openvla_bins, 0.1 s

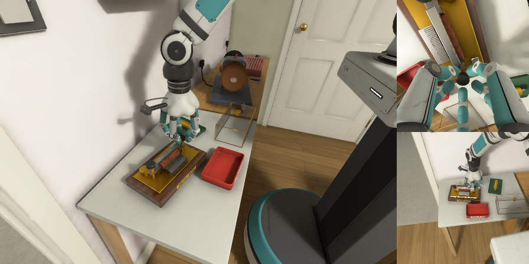R -52 9 573, -2 81 59, 32 -55 77, 31, tips 0 -23 146, 23 -8 146, 14 19 146, -14 19 147, -23 -7 146. Camera 443, 2 -81 -59

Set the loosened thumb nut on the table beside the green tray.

128 129 128 127 161 152 50 128 128 128 128 128 128 128 128 128 128 128 128 128 128 128
